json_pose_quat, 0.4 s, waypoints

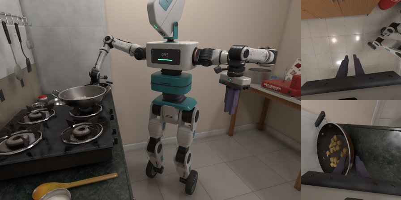R 153 -660 40, -39 -46 -80, 51 61 -60, 36. L 370 437 199, 0 0 -100, -64 -76 0, 20. Base. Camera 1189 500 545, -80 -47 -36, -50 86 -2
{"right": {"position": [0.153, -0.660, 0.040], "rotation": [0.109, -0.325, -0.891, 0.299], "gripper": 0.036}, "left": {"position": [0.370, 0.437, 0.199], "rotation": [0.001, -0.939, 0.343, -0.001], "gripper": 0.020}, "base": [0.000, 0.000, 0.000]}

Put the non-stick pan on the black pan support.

{"right": {"position": [0.160, -0.661, 0.046], "rotation": [0.118, -0.354, -0.880, 0.295]}}
